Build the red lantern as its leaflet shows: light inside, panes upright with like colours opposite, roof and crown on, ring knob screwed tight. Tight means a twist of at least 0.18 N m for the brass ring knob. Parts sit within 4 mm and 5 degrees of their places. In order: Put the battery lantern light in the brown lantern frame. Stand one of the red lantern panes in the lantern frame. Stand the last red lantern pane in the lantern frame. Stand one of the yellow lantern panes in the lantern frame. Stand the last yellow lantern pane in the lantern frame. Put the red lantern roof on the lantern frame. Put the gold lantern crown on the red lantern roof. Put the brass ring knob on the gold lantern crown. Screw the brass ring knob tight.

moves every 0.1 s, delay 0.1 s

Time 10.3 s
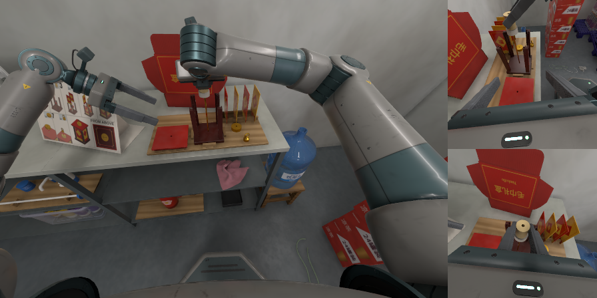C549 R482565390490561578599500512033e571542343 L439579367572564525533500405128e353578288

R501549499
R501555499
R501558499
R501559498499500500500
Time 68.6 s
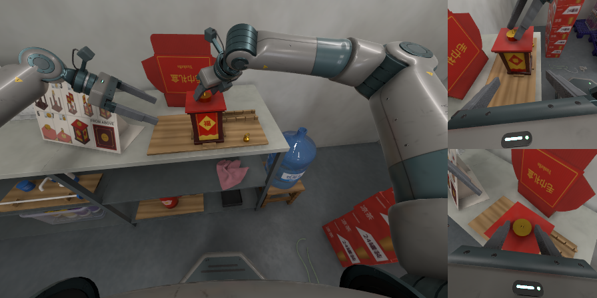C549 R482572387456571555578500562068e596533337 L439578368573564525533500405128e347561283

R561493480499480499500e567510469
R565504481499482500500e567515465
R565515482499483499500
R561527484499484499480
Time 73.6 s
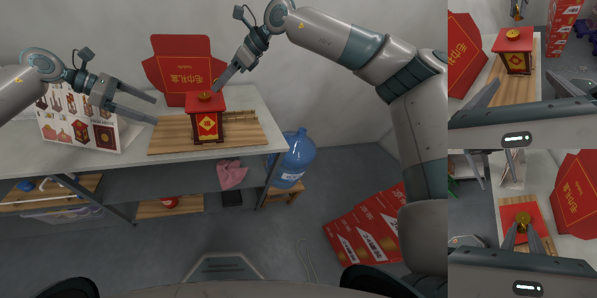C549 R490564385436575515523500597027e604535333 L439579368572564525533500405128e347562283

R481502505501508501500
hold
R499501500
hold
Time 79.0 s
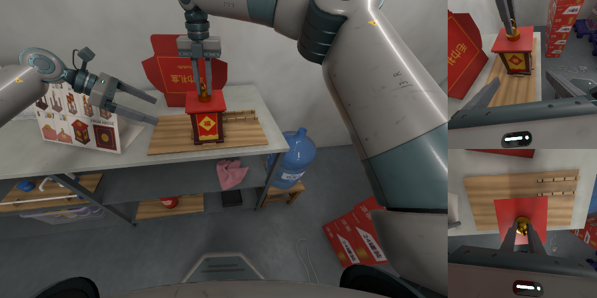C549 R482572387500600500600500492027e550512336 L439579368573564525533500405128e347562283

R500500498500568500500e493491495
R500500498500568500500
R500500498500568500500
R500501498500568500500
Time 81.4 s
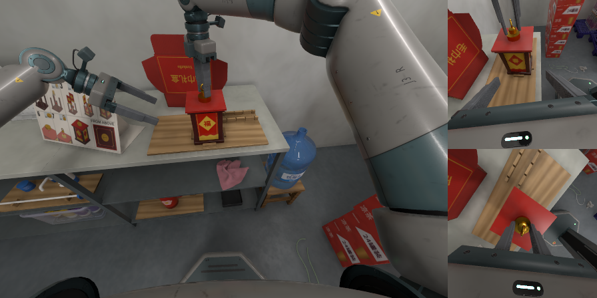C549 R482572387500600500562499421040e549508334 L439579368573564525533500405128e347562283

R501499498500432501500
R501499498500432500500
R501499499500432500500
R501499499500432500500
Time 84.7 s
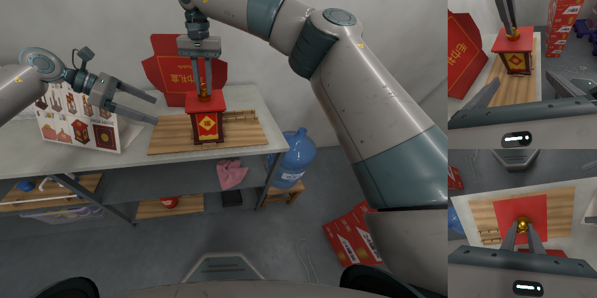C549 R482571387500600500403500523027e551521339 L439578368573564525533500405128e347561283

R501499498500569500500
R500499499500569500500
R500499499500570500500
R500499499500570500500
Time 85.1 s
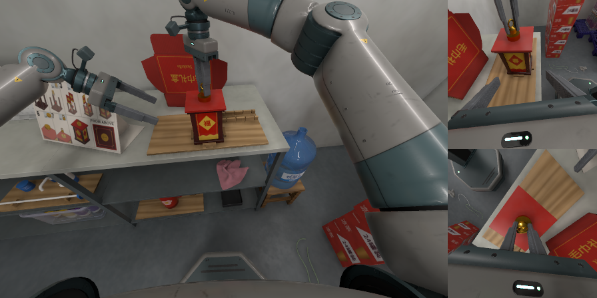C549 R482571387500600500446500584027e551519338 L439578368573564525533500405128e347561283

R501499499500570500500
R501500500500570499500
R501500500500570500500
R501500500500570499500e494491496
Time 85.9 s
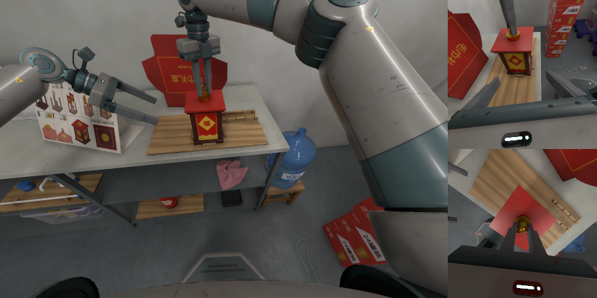C549 R482572387500600500579500561027e551514337 L439578368573564525533500405128e347562283

R502500500500570500500
R502500500500570500500
R502500500500570500500
R502500500500570500500
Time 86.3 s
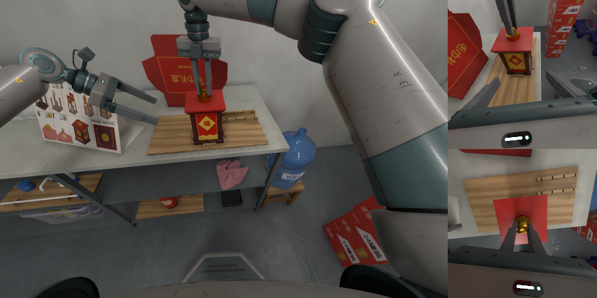C549 R482572387500600500597500477027e550511336 L439579368573564525533500405128e347562283

R502500500500570500500
R502500500500570500500
R502500500500570500500
R502500500500570500500
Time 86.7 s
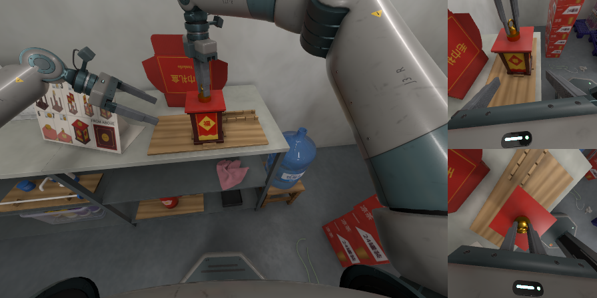C549 R482572387500600500552500415027e549508334 L440579368573564525533500405128e347562283

R503500500500570500500e491490494
R503500500500558500500
R503500500500537500500
hold
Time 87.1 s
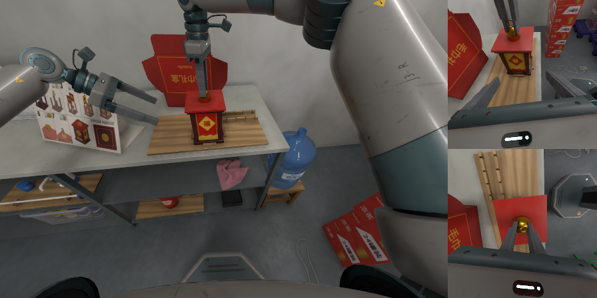C549 R482572387500600500486500401027e548504332 L440579368573564525533500405128e347562283

hold
hold
hold
R502500500500500500513
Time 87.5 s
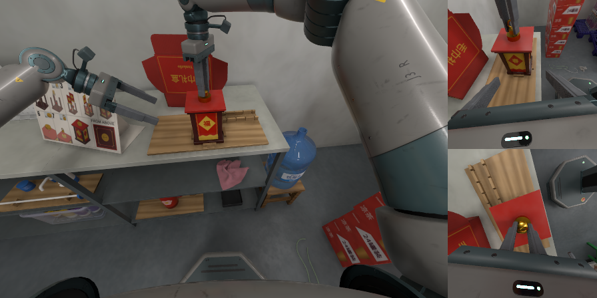C549 R482572387500600500464500407027e547503332 L440578368573564525533500405128e347561283

hold
R502499499
hold
R501498498500496500500
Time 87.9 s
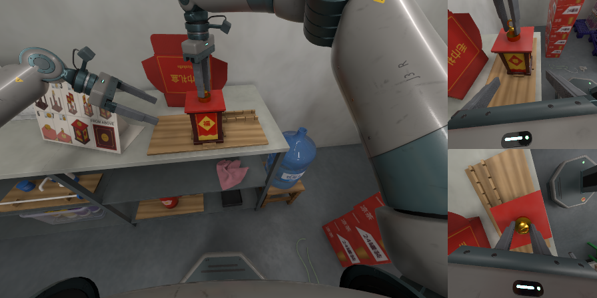C549 R482572387500600500464500407040e547503331 L440578368573564525533500405128e347561283

R501499498500478500500
R501500499500457500500
R501500499500441500500
R501499499500434501500
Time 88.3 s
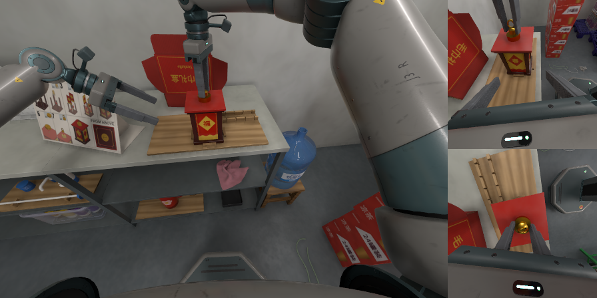C549 R482572387500600500483500401040e548504332 L439578368573564525533500405128e347561283

R502499498500431501500
R502499498500431500500
R502499499501430500500
R501499499500431500500
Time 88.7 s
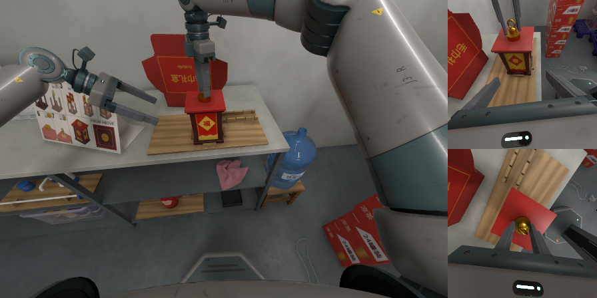C549 R482572387500600500556500417040e549508334 L439578368573564525533500405128e347561283

R501499499500431500500
R501499499500431500500
R501499498500431500500
R501499498500430500500
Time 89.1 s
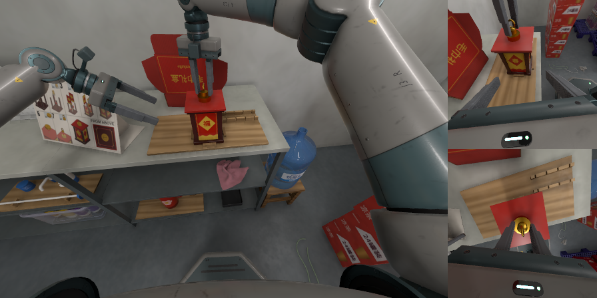C549 R482572387500600500598500480040e550511336 L439578368573564525533500405128e347561283

R501499498500430501500
R501500499500430501500
R501500499500431500500
R501499499500431500500
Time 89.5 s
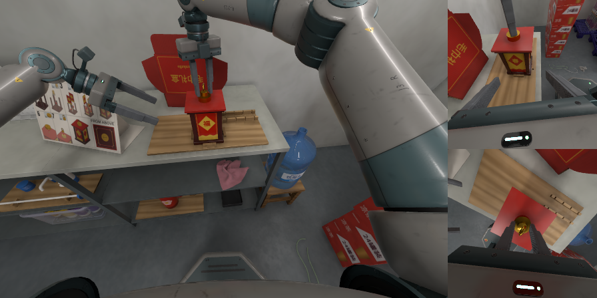C549 R482572387500600500583500556040e551515337 L439578368573564525533500405128e347561283

R501499498500431500500
R501499498500431500500e496507502
R501499499500431500500
R501499499500431500500
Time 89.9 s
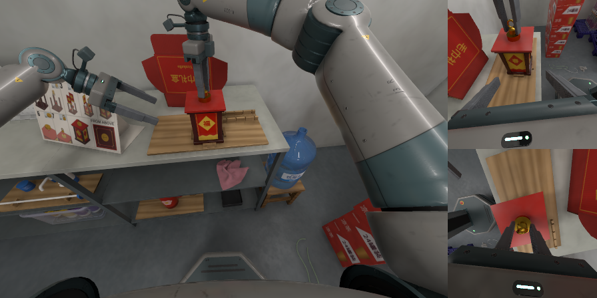C549 R482572387500600500519500598040e551517338 L439578368573564525533500405128e347561283

R501499499500430500500
R501499498500430500500
R502499498500431500500
R502499499500431500500
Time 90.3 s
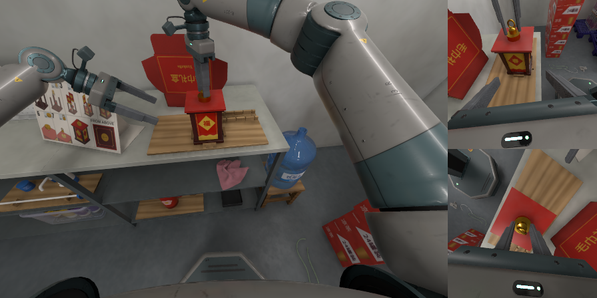C549 R482572387500600500444500583040e551519339 L439578368573564525533500405128e347561283

R501499499500431500500
R501499499500434500500
R501499498500452500500
hold
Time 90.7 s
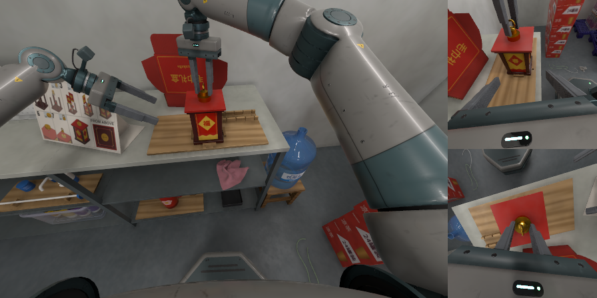C549 R482571387500600500402500519040e551521339 L439578368573564525533500405128e347561283

R501499499500490500500
R501499499
hold
R501499498500500500460
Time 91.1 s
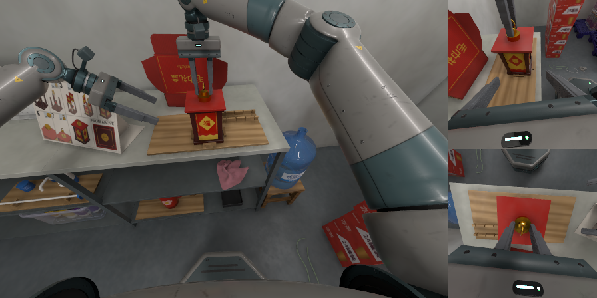C549 R482572387500600500400500496040e551522339 L439578368573564525533500405128e347561283

hold
hold
hold
R501499498500504500500
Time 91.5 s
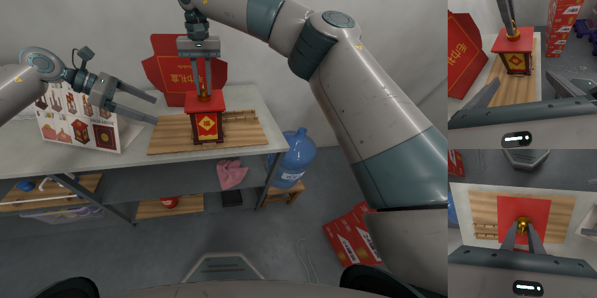C549 R482572387500600500400500496027e551522339 L439578368573564525533500405128e347561283

R501499498500522500500
R501499498500543500500
R501499498500559500500
R501499498500566500500e496493498
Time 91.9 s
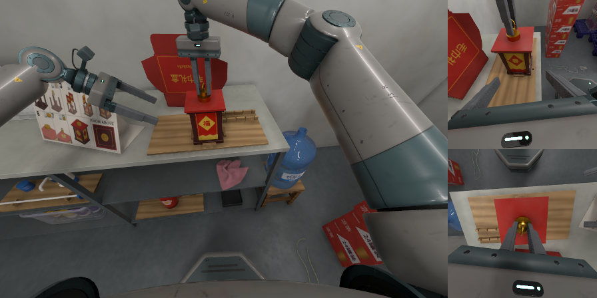C549 R482572387500600500401500516027e551522339 L439578368573564525533500405128e347561283

R500499498500569500500
R500499499500569500500
R500499499500570500500
R500499499500570500500
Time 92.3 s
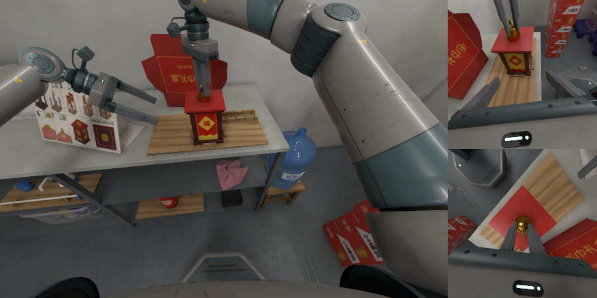C549 R482572387500600500439500580027e551519339 L439578368573564525533500405128e347561283

R501500499500570500500
R501500499500569500500
R501500499500569500500
R500499499500570500500
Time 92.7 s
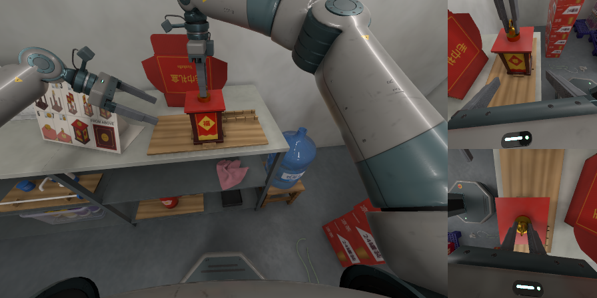C549 R482572387500600500514500599027e551517338 L439578368573564525533500405128e347561283

R500499499500570500500
R500499499500570500500
R500500499500569500500
R500500499500569500500e495491496
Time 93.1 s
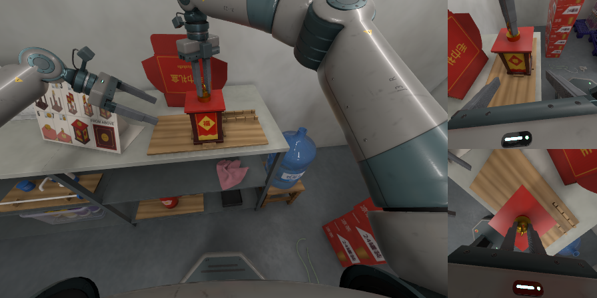C549 R482572387500600500580500560027e551515337 L439578368573564525533500405128e347561283

R500500500500570500500
R500500500500570500500
R501500500500570500500
R501500500500569500500
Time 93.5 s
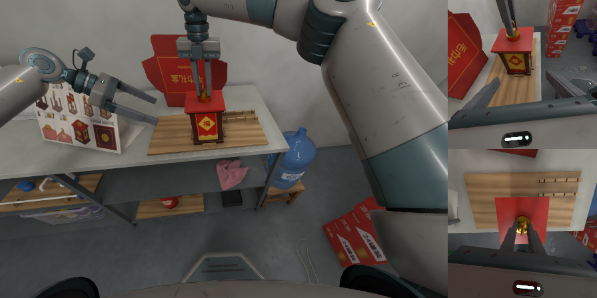C549 R482572387500600500599500486027e550512336 L439579368573564525533500405128e347562283

R501500500500569500500
R501500499500570500500
R501500499500570499500
R501500499500570499500
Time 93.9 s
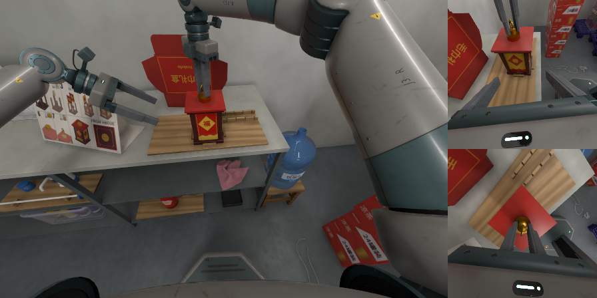C549 R482572387500600500568500426027e550509335 L439579368573564525533500405128e347562283

R501500499500569499500
R501500499500566499500
R501500499500548500500
hold
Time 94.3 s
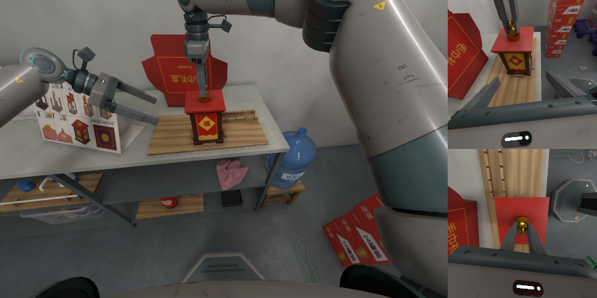C549 R482572387500600500495500400027e548505333 L439579368573564525533500405128e347562283

R501500499500510500500
hold
hold
hold
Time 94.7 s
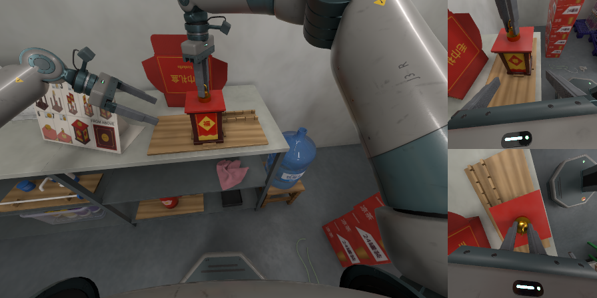C549 R482572387500600500463500407027e548504332 L439579368573564525533500405128e347562283

R501500499500500500513
hold
hold
hold
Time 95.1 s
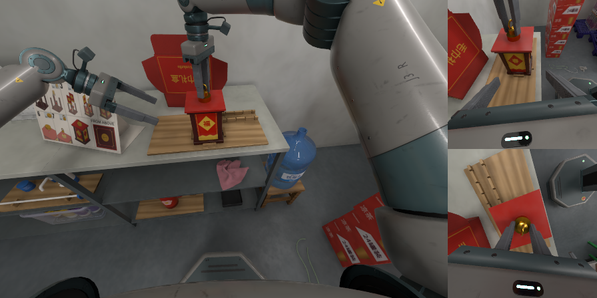C549 R482573387500600500463500407040e548504332 L439579368573564525533500405128e347562283

R502498498500488500500
R502498498500467500500
R502499498500447500500
R502499499500436500500
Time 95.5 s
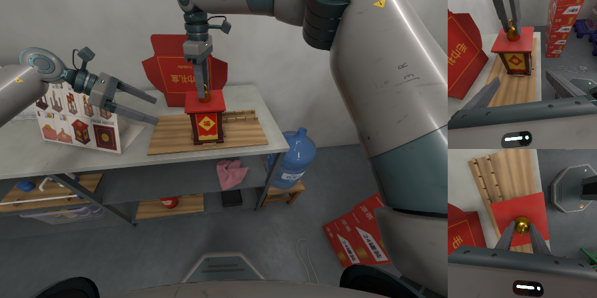C549 R482572387500600500482500402040e548505332 L440579368573564525533500405128e347562283

R501499499500432500500
R501499499500431500500
R501499499500430500500
R501500499500430500500e499512504
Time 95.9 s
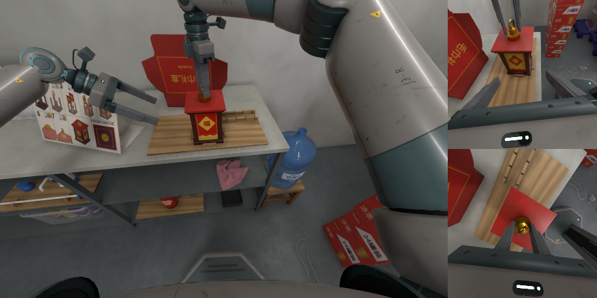C549 R482572387500600500547500411040e549508334 L439579368573564525533500405128e347562283

R501499499500430501500
R501499498500430501500
R501499498500430500500
R501499499500431500500
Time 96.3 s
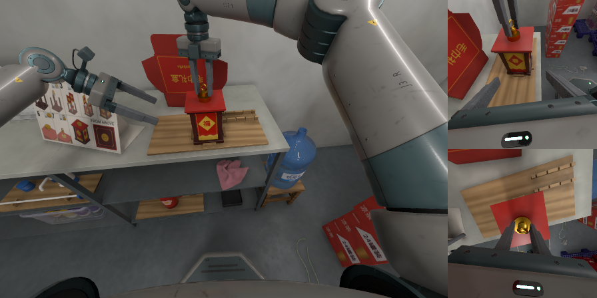C549 R482572387500600500598500481040e550511336 L439578368573564525533500405128e347561283

R502499499500431500500
R501499499500431500500
R502499499500430500500
R501499499500430500500
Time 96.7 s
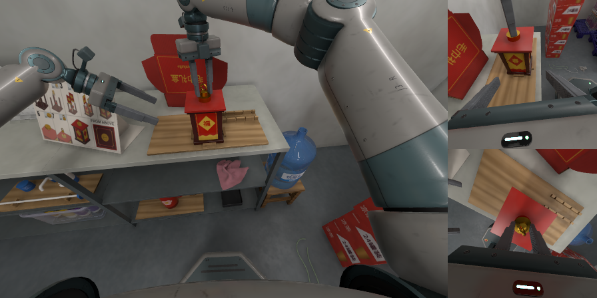C549 R482572387500600500583500556040e550515337 L439578368573564525533500405128e347561283

R501499499500430501500
R501500498500431501500
R502500498500431500500
R502499499500431500500
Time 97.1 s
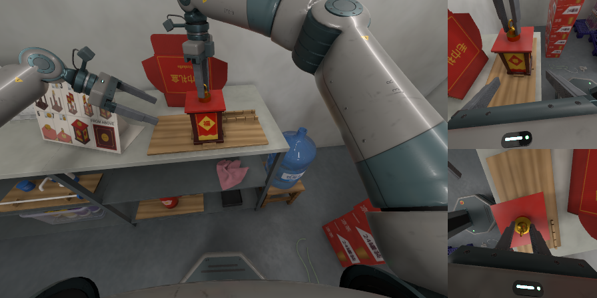C549 R482572387500600500519500598040e551518338 L439578368573564525533500405128e347561283

R501499499500430500500
R501499499500430500500
R501499498500430500500e494505502
R501499498500430500500
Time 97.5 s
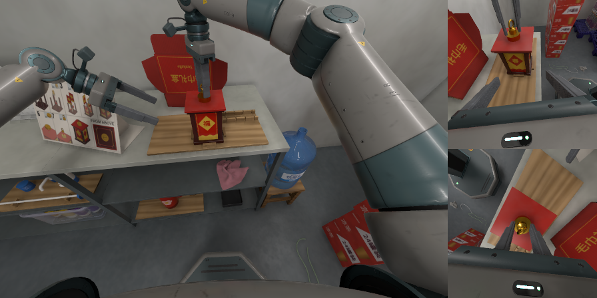C549 R482572387500600500443500582040e551520339 L439578368573564525533500405128e347561283

R501499498500430500500
R501499499500431500500
R502499499500442500500
R502499499500463500500
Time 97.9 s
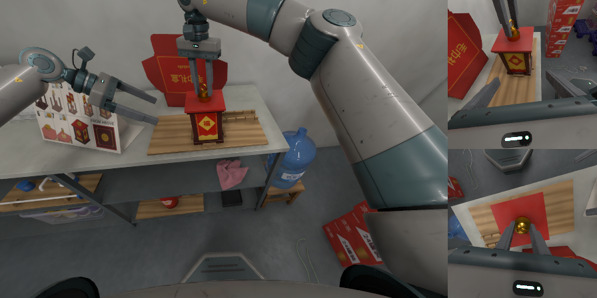C549 R482572387500600500404500527040e551521339 L439578368573564525533500405128e347561283

hold
R501499499
hold
hold
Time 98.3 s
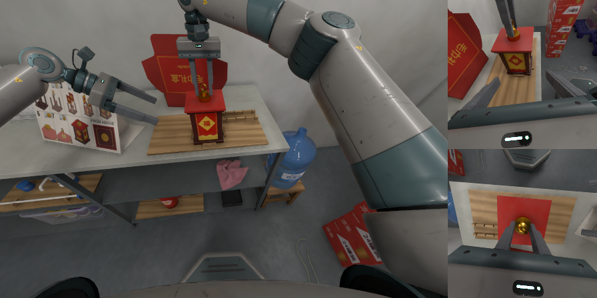C549 R482572387500600500400500495040e551522339 L439578368573564525533500405128e347561283

R501499498500500500460
hold
hold
hold
R501499498500512500500
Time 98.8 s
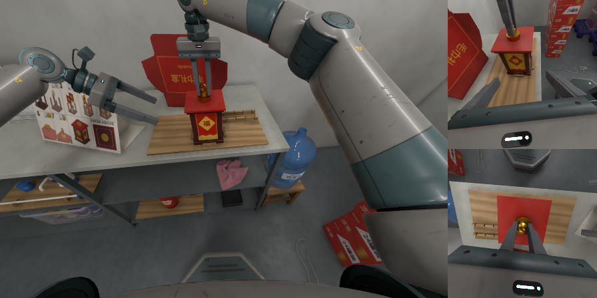C549 R482572387500600500400500495027e551522339 L439578368573564525533500405128e347561283

R501499499500533500500
R501499498500552500500
R501499498500564500500
R501499499500568500500
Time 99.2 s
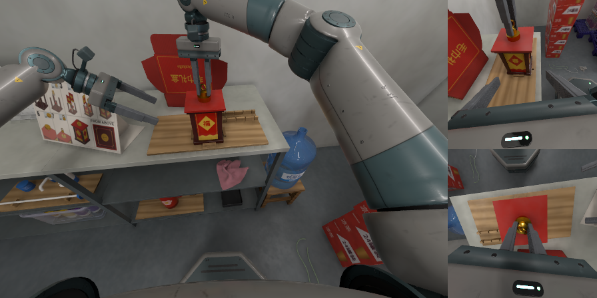C549 R482572387500600500403500523027e551522339 L439578368573564525533500405128e347561283

R501499499500569500500
R500499499500569500500
R500499499500570500500e495492497
R500499499500570500500
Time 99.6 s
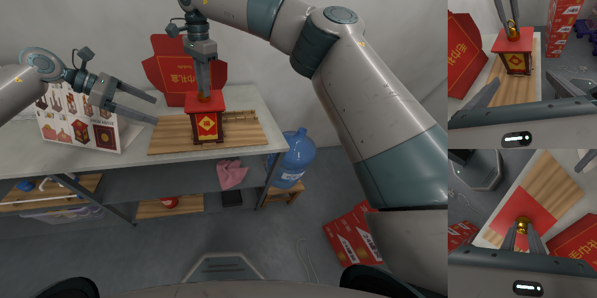C549 R482572387500600500446500584027e551520339 L439578368573564525533500405128e347561283

R500499499500570500500
R501499499500569500500
R501499499500569500500
R501499499500569500500
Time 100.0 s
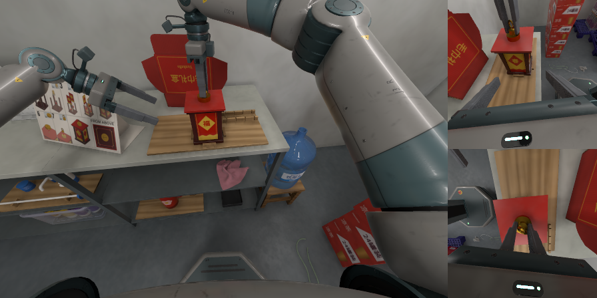C549 R482572387500600500522500598027e551517338 L439578368573564525533500405128e347562283

R501499499500570500500
R500499499500570500500
R500499499500570500500
R500499499500570500500
